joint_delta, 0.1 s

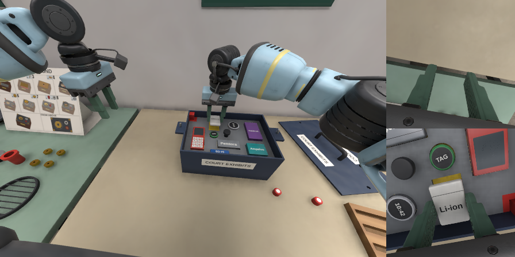R joints 126 7 -92 60 -82 93 -127, 604 -39 989, 0 0 -100, 0 100 0, 39. L joints 139 52 -91 99 105 -103 138, 497 293 1081, 0 0 -100, -100 1 0, 38. Torso joints 396. Base. Head 6 43. Camera 200 8 1306, 73 7 -68, 10 -100 0

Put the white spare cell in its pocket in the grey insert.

R495500498501496495501492 B500500500 E500500
